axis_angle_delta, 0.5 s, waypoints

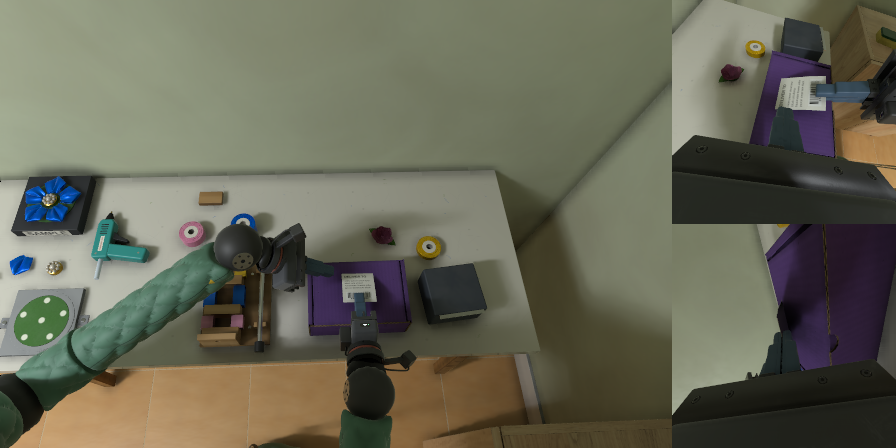R 550 -127 898, 90 23 -38, -36 -10 -93, 0. L 593 -49 913, 20 -77 -61, -97 -25 0, 0. Base. Camera 248 -122 1786, 46 8 -88, 21 -98 2

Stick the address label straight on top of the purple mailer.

right position: 0.0 -0.1 -1.3; gripper: 0.0
left position: 1.5 -5.6 -1.4; rotation: 1.00 0.01 -0.05 0.1
base: 0.0 0.0 0.0
